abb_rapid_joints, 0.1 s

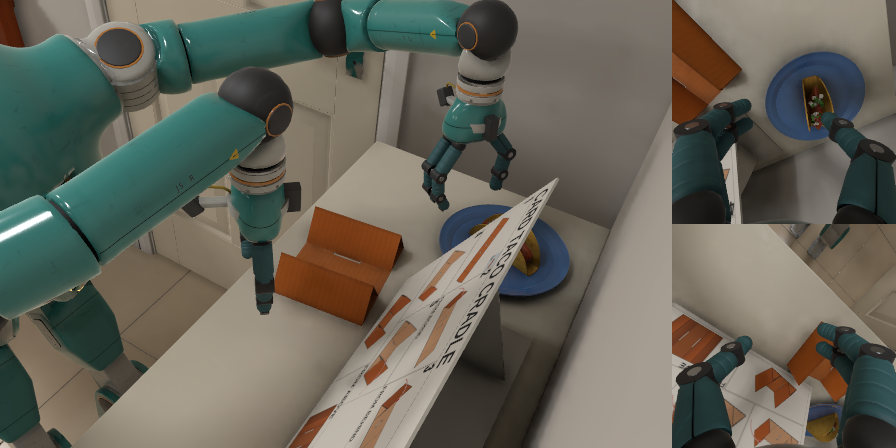R joints 126 22 -68 76 102 -100 -53, 442 113 127, -1 0 -100, -73 69 0, 72, tips 0 -45 145, 12 44 146, -12 44 146. L joints 88 81 -40 78 -91 104 78, 557 430 118, 11 -3 -99, 51 86 3, 78, tips 0 51 146, 12 -44 147, -12 -43 147. Torso joints 417. Base. Camera 797 -266 686, -41 61 -68, 81 59 5
T_ROB_R: MoveAbsJ [125.6,21.7,-67.8,76.3,101.9,-100.0,-52.8], vmax, fine, tool0;
T_ROB_R: g_MoveTo 71.6;
T_ROB_R: Set_thumb [0.0,-44.6,145.4];
T_ROB_R: Set_index [11.5,43.9,146.2];
T_ROB_R: Set_middle [-11.5,44.3,146.4];
T_ROB_L: MoveAbsJ [87.7,81.0,-40.4,78.4,-90.8,104.1,78.2], vmax, fine, tool0;
T_ROB_L: g_MoveTo 77.5;
T_ROB_L: Set_thumb [0.0,51.1,145.7];
T_ROB_L: Set_index [11.5,-43.6,146.7];
T_ROB_L: Set_middle [-11.5,-43.5,146.6];
Set_torso [416.8];
Set_base [0.0,0.0,0.0];

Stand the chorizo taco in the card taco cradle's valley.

T_ROB_R: MoveAbsJ [125.5,21.7,-67.8,76.2,101.9,-100.0,-52.9], vmax, fine, tool0;
T_ROB_R: Set_thumb [0.0,-45.0,145.4];
T_ROB_R: Set_index [11.5,44.0,146.1];
T_ROB_L: MoveAbsJ [92.5,75.1,-43.3,65.2,-96.3,104.6,75.8], vmax, fine, tool0;
T_ROB_L: g_MoveTo 68.3;
T_ROB_L: Set_thumb [0.0,46.0,145.6];
T_ROB_L: Set_index [11.5,-40.2,146.7];
T_ROB_L: Set_middle [-11.5,-40.6,146.6];
